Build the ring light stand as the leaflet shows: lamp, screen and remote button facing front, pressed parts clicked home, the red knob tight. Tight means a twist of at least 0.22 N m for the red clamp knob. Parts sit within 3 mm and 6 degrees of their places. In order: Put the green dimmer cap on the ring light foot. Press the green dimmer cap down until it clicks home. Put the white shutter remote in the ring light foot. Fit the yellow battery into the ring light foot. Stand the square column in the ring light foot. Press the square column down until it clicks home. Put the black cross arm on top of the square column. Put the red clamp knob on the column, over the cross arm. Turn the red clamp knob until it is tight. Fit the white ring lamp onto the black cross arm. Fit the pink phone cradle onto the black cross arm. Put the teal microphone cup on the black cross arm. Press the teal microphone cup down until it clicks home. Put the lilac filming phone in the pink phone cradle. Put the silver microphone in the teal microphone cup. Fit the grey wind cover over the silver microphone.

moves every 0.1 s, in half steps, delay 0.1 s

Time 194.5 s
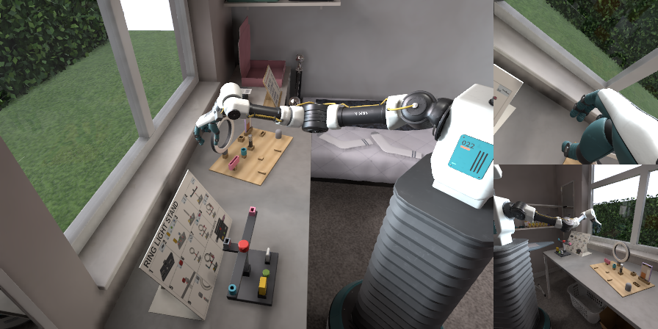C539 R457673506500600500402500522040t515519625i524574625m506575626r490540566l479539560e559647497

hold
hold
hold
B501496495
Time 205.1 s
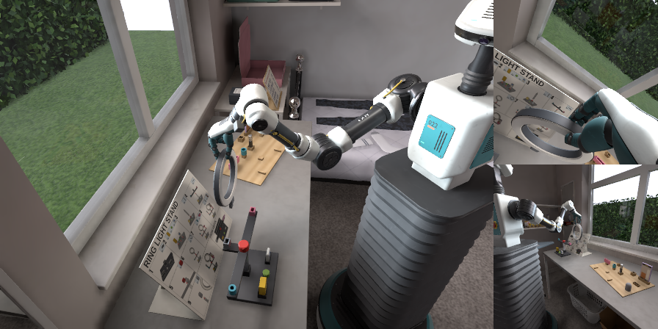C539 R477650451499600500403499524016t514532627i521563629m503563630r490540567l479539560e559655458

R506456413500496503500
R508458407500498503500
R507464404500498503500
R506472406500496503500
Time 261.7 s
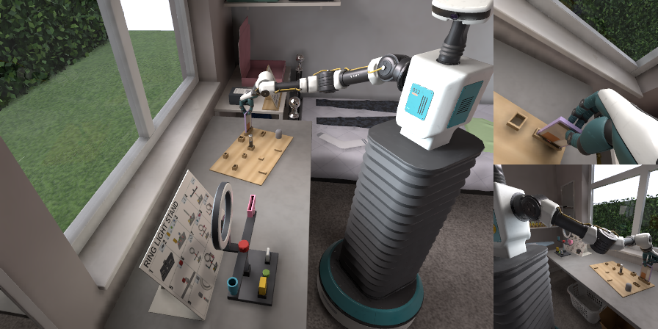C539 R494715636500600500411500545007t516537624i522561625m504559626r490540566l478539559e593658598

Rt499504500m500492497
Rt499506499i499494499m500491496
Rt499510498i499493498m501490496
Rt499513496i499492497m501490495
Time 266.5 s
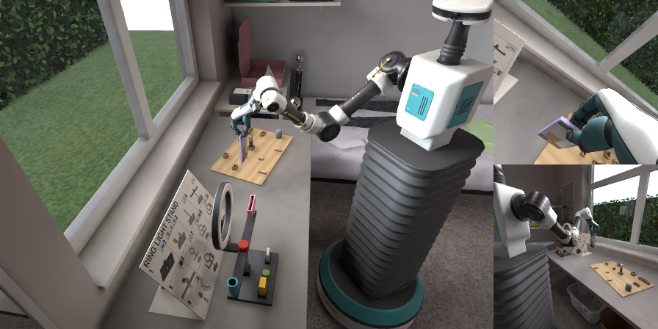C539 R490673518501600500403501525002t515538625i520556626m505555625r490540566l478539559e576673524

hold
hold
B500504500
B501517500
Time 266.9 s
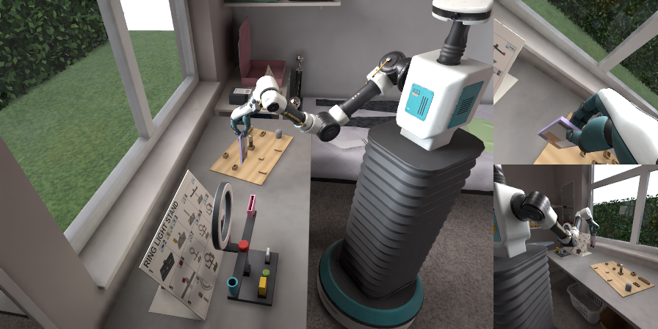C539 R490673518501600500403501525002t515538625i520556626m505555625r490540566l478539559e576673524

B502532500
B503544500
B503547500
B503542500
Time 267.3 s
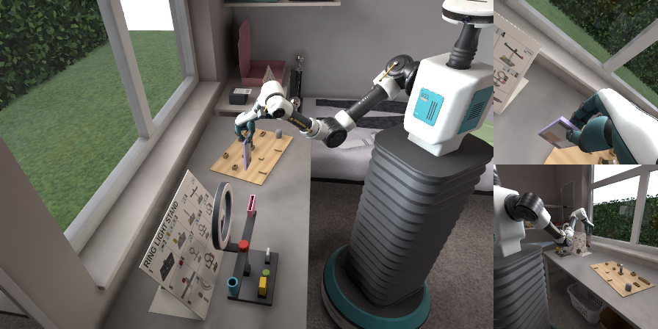C539 R496673504501600500403501525002t515538625i520556626m505555625r490540566l478539559e580673511

B502530500
hold
hold
hold
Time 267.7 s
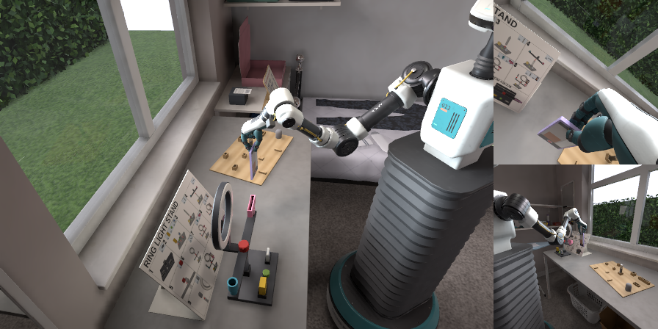C539 R500673492501600500403501525002t515538625i520556626m505555625r490540566l478539559e585673501

hold
hold
hold
hold
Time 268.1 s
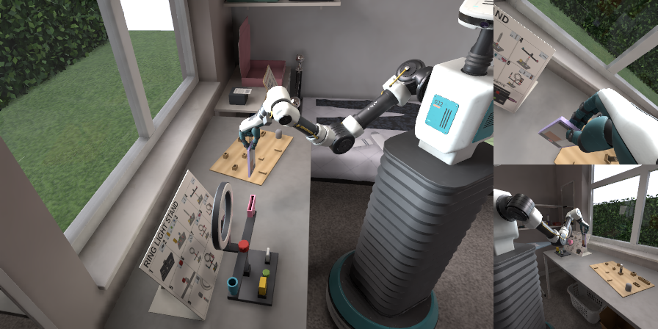C539 R499674495501600500403501525002t515538625i520556626m505555625r490540566l478539559e585673501

hold
hold
hold
R504480488500498500500
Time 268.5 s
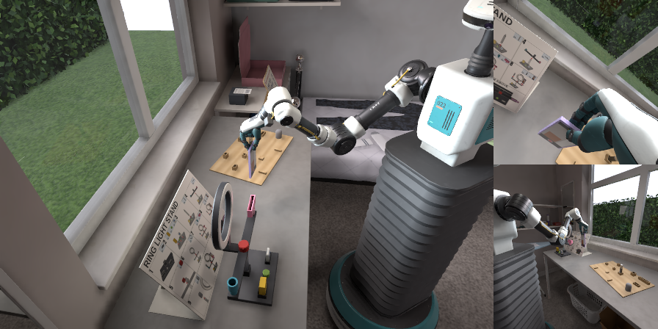C539 R499673494501600500403501525002t515538625i520556626m505555625r490540566l478539559e585673501

R506464467
R508460444500496500500
R510464428500494500500
R510456418499492502500
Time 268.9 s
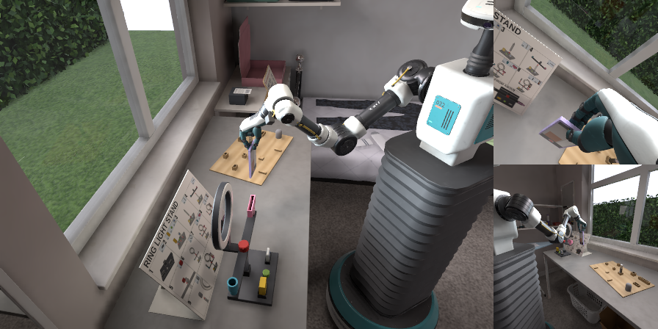C539 R500668487501600500403502523002t515538625i520556626m505555625r490540566l478539559e584669495

R506448416497492500500
R503450411497492500500
R498458407498494499500
R495474405498494499500
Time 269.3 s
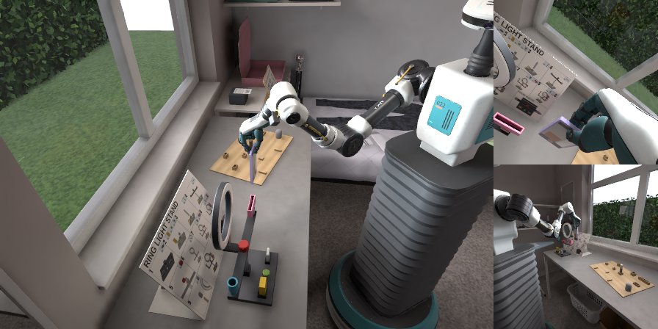C539 R500659468501600498401502517002t515538625i520556626m505555625r490540566l478539559e584661482

R492486408499494502500
R493498424499494502500
R494502436499494502500
R496508458
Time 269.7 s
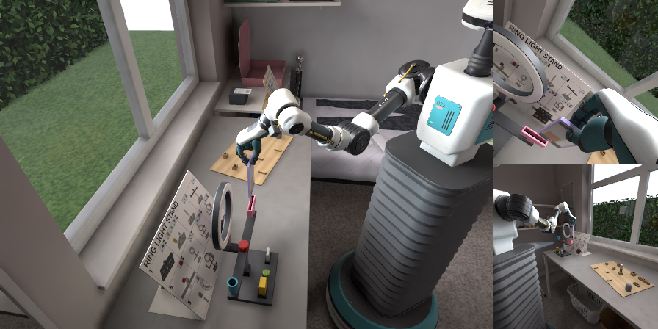C539 R498657450502600498401502513002t515538625i520556626m505555625r490540566l478539559e585651472

R499512474499498502500
R501508488
hold
hold
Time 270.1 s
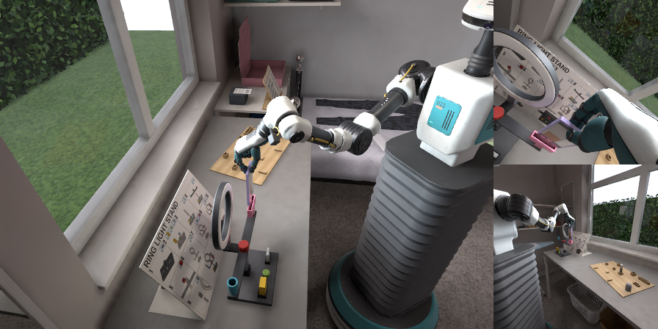C539 R497660445501600497401502511002t515538625i520556626m505555625r490540566l478539559e586650469

hold
R506502495500498500500
R507508493501498498500
R506510495501498498500
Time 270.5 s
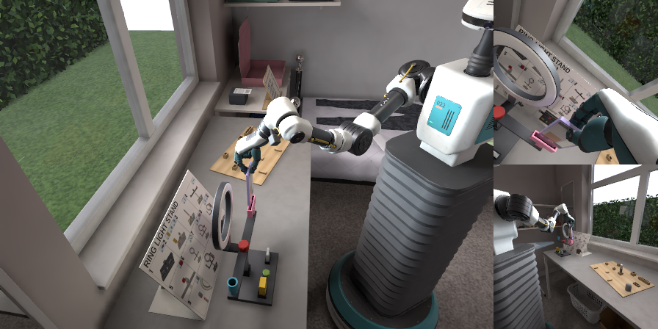C539 R498661444502600497401502510002t515538625i520556626m505555625r490540566l478539559e586651469

R504506498
R504506498
R503506500
R503506500
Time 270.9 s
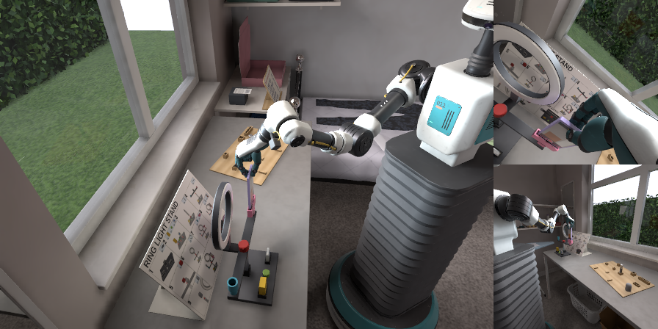C539 R498663444502600498401502510002t515538625i520556626m505555625r490540566l478539559e587651469

R503504500
hold
hold
hold
R504502501
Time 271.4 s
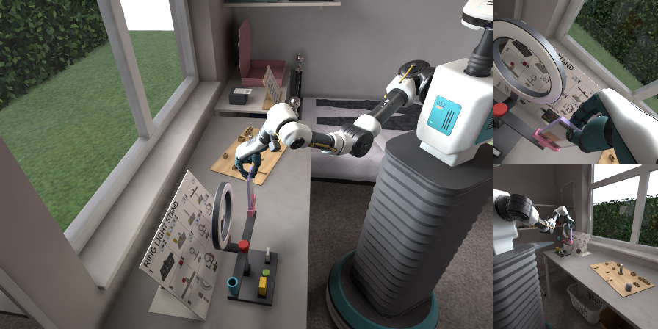C539 R498665444502600498401502510002t515538625i520556626m505555625r490540566l478539559e587652469

R504508501
R503512500
R503510500
R503510500
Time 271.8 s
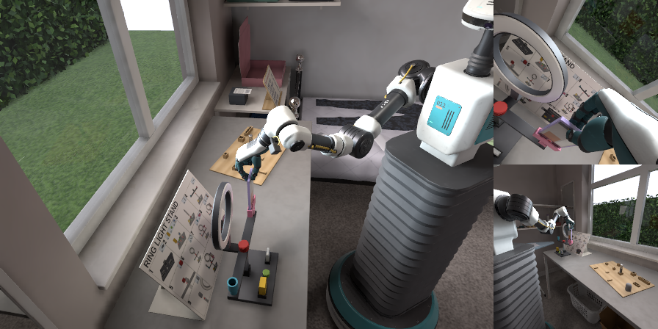C539 R498668444502600498401502510002t515538625i520556626m505555625r490540566l478539559e587654470

R504510498
R504508498
R506504499
hold
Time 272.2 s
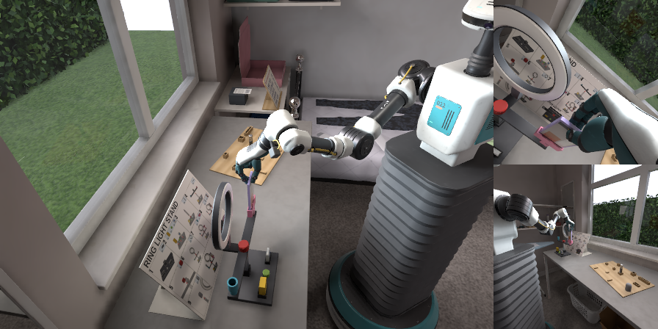C539 R498670444502600498401502510002t515538625i520556626m505555625r490540566l478539559e588655470

R503496500
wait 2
Rt498501500i501498500m499499501
Rt499500500i500499500m500499500
Rt500499500i500501500m500501500
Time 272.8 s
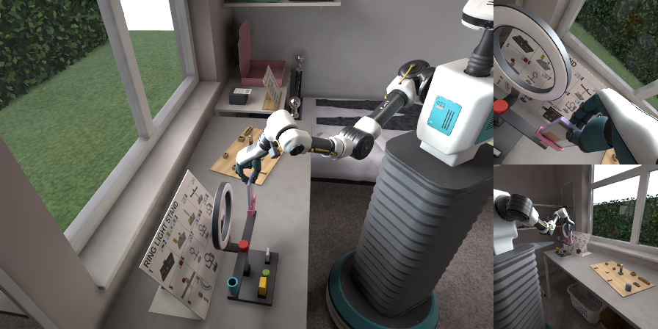C539 R498670444502600498401502510004t515537625i521557626m504556626r490540566l478539559e588656470

Rt500498499i499503499m500503499
R503494500t500496499i499505499m500505499
R503490500t500486499i500514500m500515500
R504478498t500488499i502511500m501511500
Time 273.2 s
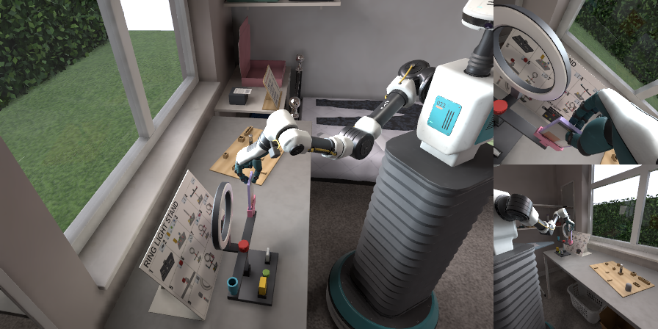C539 R497670444502600498401502510016t515531625i520563625m504562625r490540566l478539559e588655470

R505468504t500492500i503507500
R504468522500502500500t500498500i503501500m501502500
R499478549i502500500m501501500
R498498578500506500500
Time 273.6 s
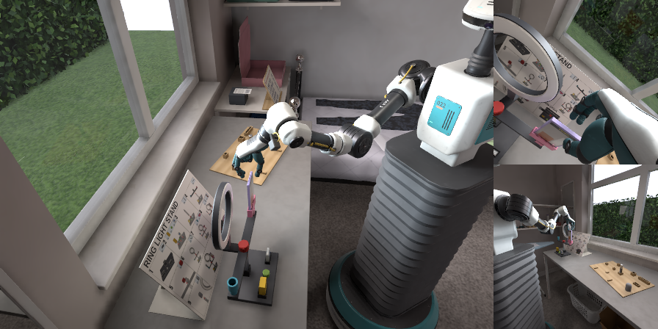C539 R498665448502600498401502511031t515523624i523570625m505570625r490540566l478539559e587654471

R497512599502508501500
R497520606502508501500
R497520606500506500500
R498522605500506500500
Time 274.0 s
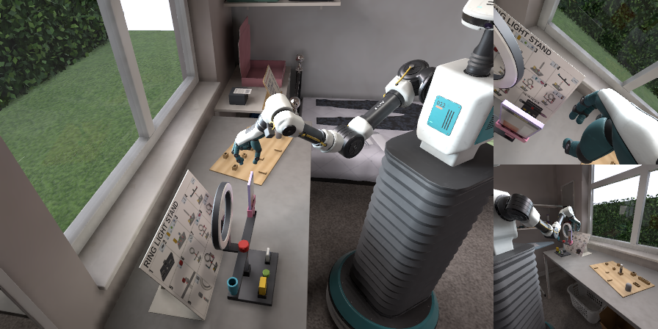C539 R496668469501600498401502516031t515523624i523570625m506570625r490540566l478539559e585662481

R499526608502508501500
R498528605503508500500
R498528602501508498500
R499530603500508500500
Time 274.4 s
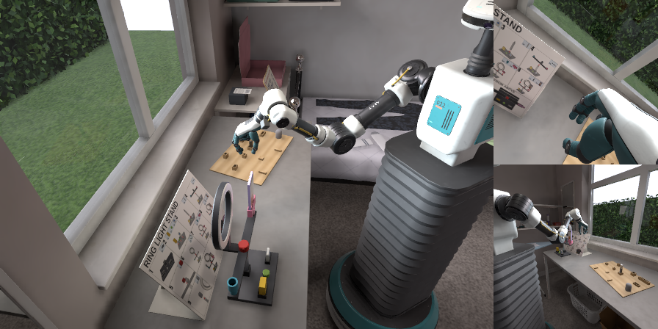C539 R495676495502600498402502522031t515523624i523570625m506570625r490540566l478539559e583671503

R499534603502506501500
R501538604502506501500
R501538602500508500500
R501540602500508500500
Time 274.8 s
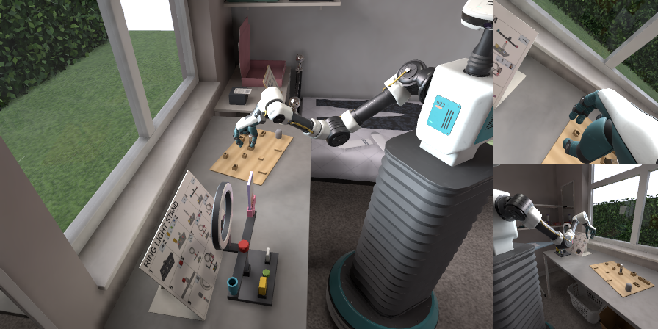C539 R494683515501600499403502526031t515523624i523570625m506570625r490540566l478539559e585675518

R502540600502508501500
R503542598502508501500
R503544598500508500500
R505544600500508500500
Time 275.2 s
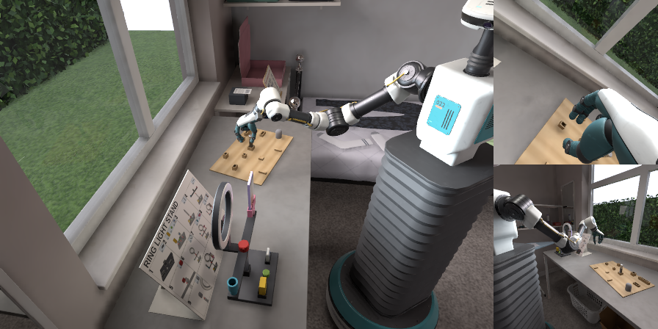C539 R494693537501600499405502532031t515523624i523570625m506570625r490540566l478539559e590676538

R506542601500508503500
R508542602500506503500
R509540600502506501500
R509538600502508501500
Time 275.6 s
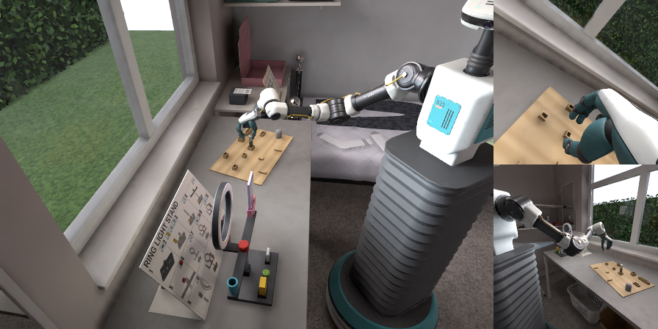C539 R495704562501600499407501537031t515523624i523570625m506570625r490540566l478539559e597672558

R509540600502508501500
R510540596502508501500
R510538591500506500500
R510532579500506500500
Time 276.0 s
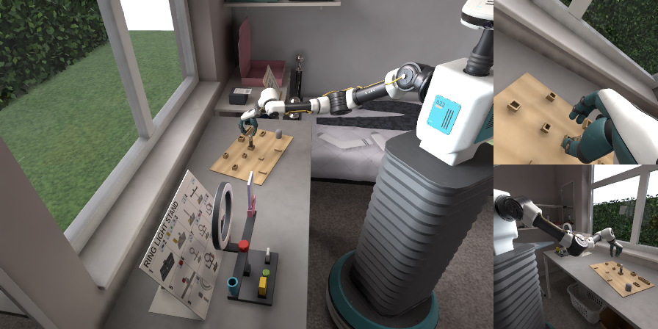C539 R496713581501600499409501542031t515523624i523570625m506570625r490540566l478539559e600669564

R507526562502506501500
R506520546
R505514534502502501500
R505506516
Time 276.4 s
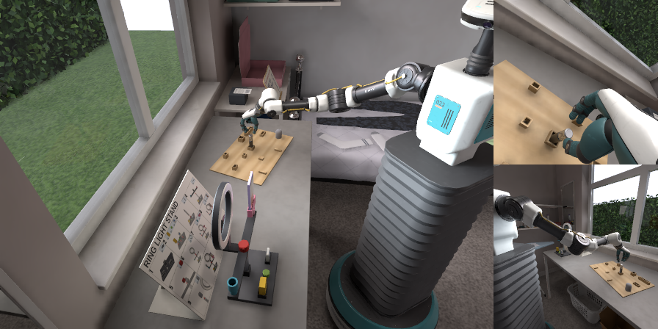C539 R497719594500600499410501544031t515523624i523570625m506570625r490540566l478539559e599667566

hold
R504496498
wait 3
R502496497
hold
R502494497
hold
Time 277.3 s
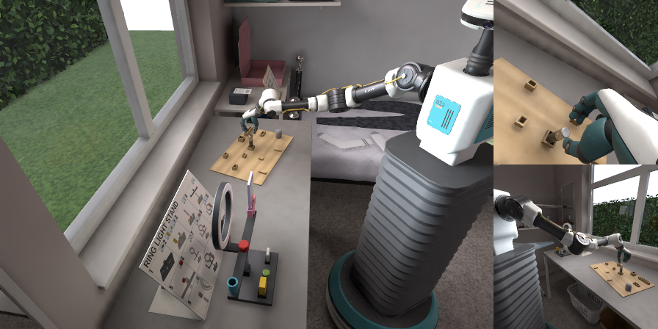C539 R498719595500600500411500545031t515523624i523570625m506570625r490540566l478539559e599666565

hold
hold
R502508497
R502522497
R502528497
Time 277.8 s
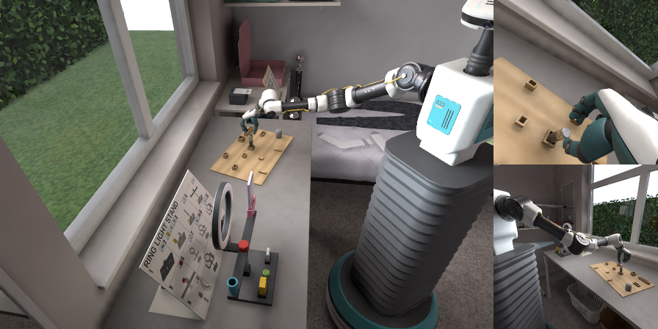C539 R497722595500600500411500545031t515523624i523570625m506570625r490540566l478539559e598667564

R504528498
R504524498
R504516498
hold
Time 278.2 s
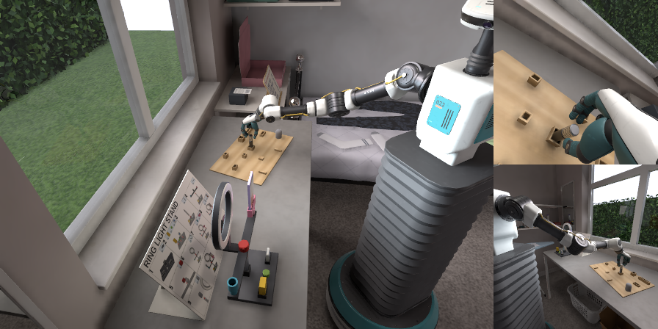C539 R497727595500600500411500545031t515523624i523570625m506570625r490540566l478539559e597669561

R504500498
hold
hold
Rt501508500i498493500m498492500
Rt501513500i498491500m498489501
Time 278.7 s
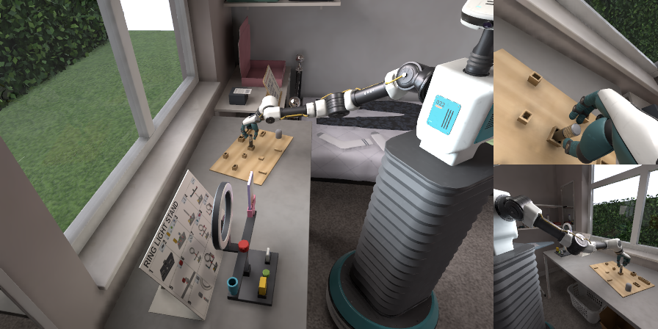C539 R497728595500600500411500545031t515524624i523569625m506570625r490540566l478539559e596669560

Ri498491500m498489500
Ri499493500m500493500
Rt500507500i499494500m500492499
Rt500511498i499490498m501490497
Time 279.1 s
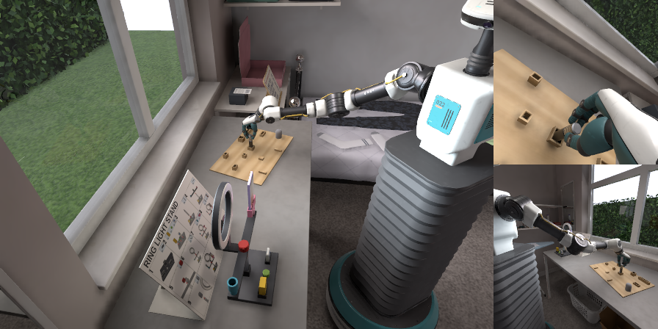C539 R497728595500600500411500545013t516532625i521561626m504561626r490540566l478539559e596669560

Rt500515496i499488497m501488496
Rt500520494i499487496m501487494
Rt501524491i500487495m500487493
Rt500526490m500487492
